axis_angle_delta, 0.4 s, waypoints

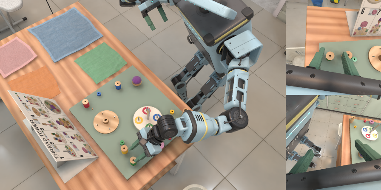R 326 -61 275, -21 74 -64, 83 48 28, 110. L 696 450 132, 67 -1 -74, -2 -100 0, 46. Base. Camera 816 772 1202, -22 -46 -86, -90 43 0

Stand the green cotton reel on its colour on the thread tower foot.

left position: 0.2 0.1 -1.6; rotation: -0.50 0.87 -0.05 0.2
